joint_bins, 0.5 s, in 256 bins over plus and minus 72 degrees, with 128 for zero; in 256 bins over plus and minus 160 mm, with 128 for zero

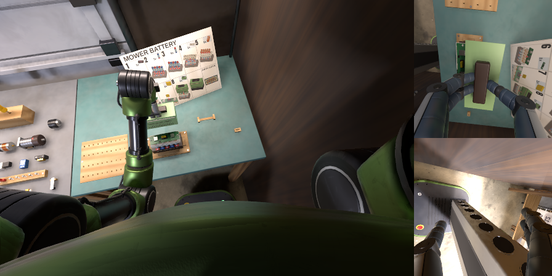R joints 3 -60 118 11 -52 154, -15 -211 823, -52 -6 -85, -80 -31 51, 126, tips 0 -75 145, 12 74 147, -12 74 147. L joints -13 5 127 -11 -95 -167, 485 147 1086, -4 0 -100, 100 9 -4, 18, tips 0 14 144, 12 -21 146, -12 -21 146. Torso joints 742. Base. Head -7 68. Camera 88 -7 1722, 37 -4 -93, -12 -99 0

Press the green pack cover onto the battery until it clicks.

128 128 128 128 128 128 254 128 128 128 128 128 128 128 128 128 123 116 141 126 123 133 6 128 128 128 128 128 128 128 128 128 128 128 128 128 128 128
